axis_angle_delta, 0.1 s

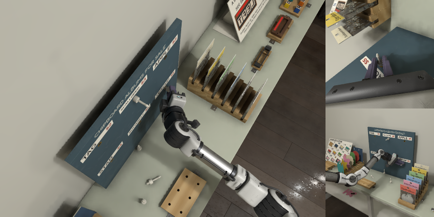R 1029 -206 184, 64 -59 -49, -10 57 -82, 16. Base. Camera 736 147 1162, 26 -27 -93, -73 -68 0

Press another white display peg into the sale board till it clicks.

position: 0.8 0.1 0.0; rotation: -0.45 -0.53 0.72 0.2; gripper: 0.0
base: 0.0 0.0 0.0
